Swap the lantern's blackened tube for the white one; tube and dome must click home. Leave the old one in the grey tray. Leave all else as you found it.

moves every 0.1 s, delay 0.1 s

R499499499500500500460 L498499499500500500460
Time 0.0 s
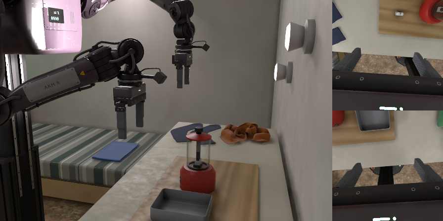C512 R476559454500600500471500404110e393536435 L517541560500600500471500404110e466436600

R502497503500500498460 L497501504500500498460
R507494508500499496460 L496504512499499496460
R510492512499499494460 L495508516498498495500
R510492513499499494460 L495510516498499494460
R511492512499499494474 L496510514498499493471e478526518
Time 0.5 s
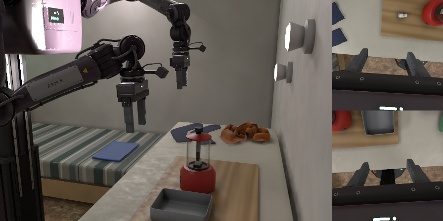C512 R480556458506600499472501404071e395536435 L516544565506600498473499404074e460441606

R511493511500499494500 L496510512498499493500e478517514
R512493512500499493500 L496512510498499493500e485500506
R519491520499498490500 L498520505498499490500
R528488528498497486500 L501530499496499485500
R532491532497496484500 L505536486495500483500
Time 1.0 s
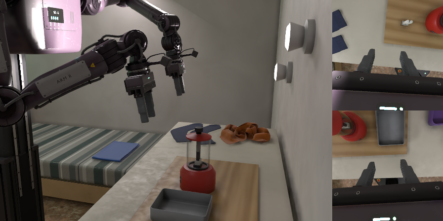C512 R489552468521598497475503403052e401535432 L516553570522597493474499403053e450446612

R532495534497495483500 L509535473496501484500
R531499533498495483500 L511531465497501487500
R530504532498494484500 L512526463498501489500
R529509531497494484500 L508518469499501492500
R528514530497494484500 L504511479499501495500
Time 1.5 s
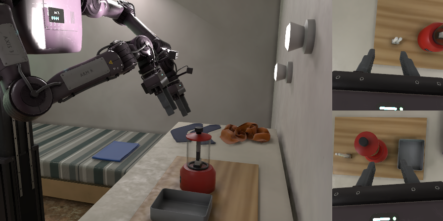C512 R505551484547588495484503401052e419530424 L521570556544589487472499404053e449465614

R526518527498493485500 L502504489499501497500
R522520525498493487500 L499501496
R516516518499495490500
R510511512499496493500
R504506505500498496500
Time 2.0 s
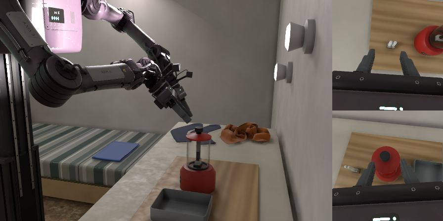C512 R519561499569572497496500400052e437519421 L523573551548587486471500404053e449473613

R500501501
hold
hold
hold
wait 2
R497499499 L498498499
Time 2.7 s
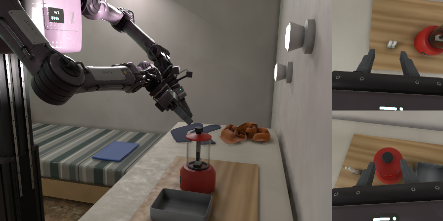C512 R520562500571571498497500400052e438518421 L523573551548587486471500404053e449473613

hold
R498499499
hold
hold
R504504500
R510510499
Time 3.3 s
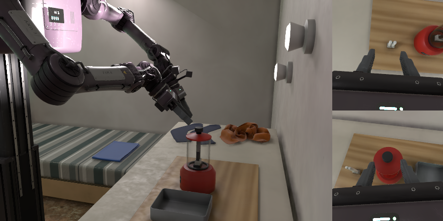C512 R520562500571571498497500400052e438518421 L523573551548587486471500404053e449473613

R513513499
R514514499
R513513499
R510510499
R505505499
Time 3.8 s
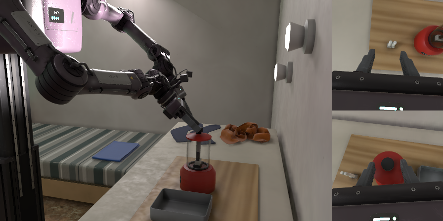C512 R527569500571571498497500400052e439518426 L523573551548587486471500404053e449473613

hold
R498499499
hold
hold
hold
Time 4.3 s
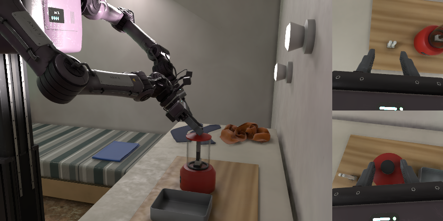C512 R529571500571571498497500400052e439518427 L522573551548587486471500404053e449473613

R499499500500499500460
R499499500500499500460
R498499499500500500460
hold
R499499499500500499460
R499499499500500499467
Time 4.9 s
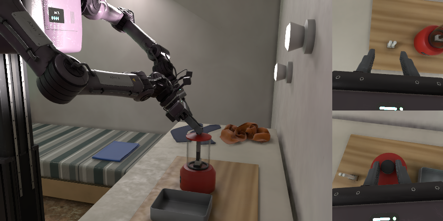C512 R529571500571571498497500400027e439518427 L523573551548587486471500404053e449473613

R499499500500500500500
hold
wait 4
R499495499
R499489499
R499482500
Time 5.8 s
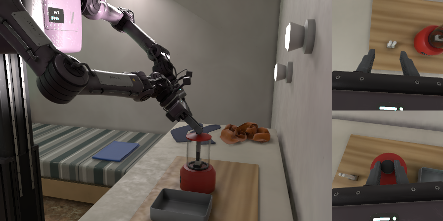C512 R529571500570571498497500400026e439519427 L523573551548587486471500404053e449473613

R497480499
R498469499
R498459498
R497451495
R494451489
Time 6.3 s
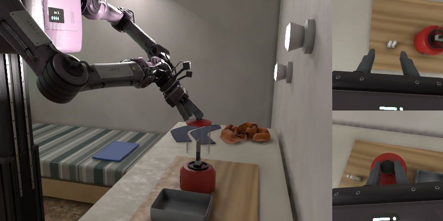C512 R529556500571571498498500400026e439518425 L522573551548587486471500404053e449473613

R487462475
R480477461
R476490452
R475497449 L498499497
R475500449 L499500491
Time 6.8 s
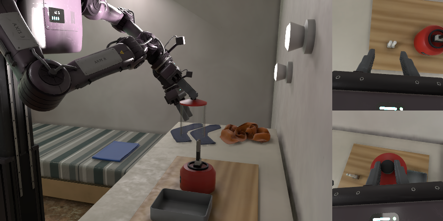C512 R521539485571571499498500400026e431521413 L523573551548587486471500404053e449473613

R475501450 L499500483
R474501450 L499501472
R474500450 L498503460
R475499451e445508496 L498503453
R475500450e443510509 L499503450
